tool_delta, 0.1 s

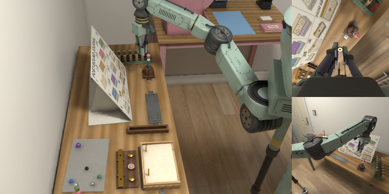R -17 770 1254, 0 100 -2, 78 1 63, 12. Base. Camera 1760, 0 65 76, 100 0 0

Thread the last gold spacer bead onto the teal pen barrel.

R524529498499501500497 B500500500
